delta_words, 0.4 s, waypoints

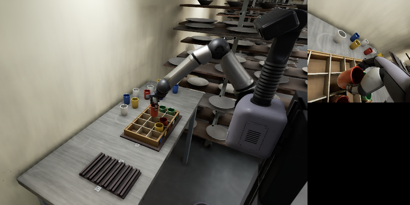R 23 555 902, 0 100 0, -31 0 95, 42, tips 14 11 104, 20 65 105, 5 66 105, -8 36 47. Base. Camera 696, 2 50 86, 100 -4 0

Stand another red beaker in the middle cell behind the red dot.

R right 1 down 26 near 1 tipaway 1 tipright 1 close 15t500512498i499494500m500493499r500500500 B500500500
